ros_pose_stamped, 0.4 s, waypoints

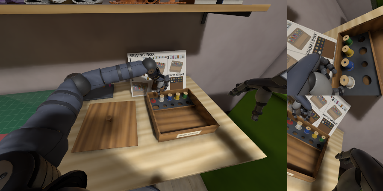R 494 -226 1036, 0 0 -100, 94 34 0, 96, tips 15 -12 123, 21 106 124, 4 106 125, -13 107 122, -28 104 102. L 637 90 900, 0 0 -100, -85 52 0, 21, tips 15 -22 124, 15 -72 126, 6 -43 74, -10 -40 66, -21 -39 59. Base. Head 20 42. Camera 129 28 1311, 70 25 -67, 34 -94 0
right_pose: {position: {x: 0.4945, y: -0.2256, z: 1.0362}, orientation: {x: -0.573, y: -0.819, z: 0.002, w: 0.000}}
right_gripper: {position: 0.0960}
right_thumb: {thumb_x: 0.0149, thumb_y: -0.0120, thumb_z: 0.1231}
right_index: {index_x: 0.0211, index_y: 0.1056, index_z: 0.1242}
right_middle: {middle_x: 0.0039, middle_y: 0.1063, middle_z: 0.1253}
right_ring: {ring_x: -0.0125, ring_y: 0.1067, ring_z: 0.1216}
right_little: {little_x: -0.0282, little_y: 0.1043, little_z: 0.1022}
left_pose: {position: {x: 0.6367, y: 0.0897, z: 0.9005}, orientation: {x: -0.489, y: 0.872, z: 0.000, w: 0.001}}
left_gripper: {position: 0.0209}
left_thumb: {thumb_x: 0.0153, thumb_y: -0.0218, thumb_z: 0.1244}
left_index: {index_x: 0.0150, index_y: -0.0721, index_z: 0.1259}
left_middle: {middle_x: 0.0064, middle_y: -0.0434, middle_z: 0.0740}
left_ring: {ring_x: -0.0102, ring_y: -0.0404, ring_z: 0.0656}
left_little: {little_x: -0.0212, little_y: -0.0387, little_z: 0.0594}
base: {forward: 0.0000, left: 0.0000, turn_left: 0.000}
head: {pan: 0.348, tilt: 0.731}

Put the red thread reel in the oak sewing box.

right_pose: {position: {x: 0.4944, y: -0.2253, z: 1.0365}, orientation: {x: -0.573, y: -0.819, z: 0.002, w: 0.000}}
left_pose: {position: {x: 0.6001, y: 0.1822, z: 0.9210}, orientation: {x: -0.609, y: 0.793, z: 0.000, w: -0.002}}
left_gripper: {position: 0.0223}
left_thumb: {thumb_x: 0.0152, thumb_y: -0.0198, thumb_z: 0.1244}
left_index: {index_x: 0.0150, index_y: -0.0736, index_z: 0.1259}
left_middle: {middle_x: 0.0063, middle_y: -0.0435, middle_z: 0.0744}
left_ring: {ring_x: -0.0103, ring_y: -0.0405, ring_z: 0.0648}
left_little: {little_x: -0.0209, little_y: -0.0387, little_z: 0.0595}
head: {pan: 0.347, tilt: 0.733}
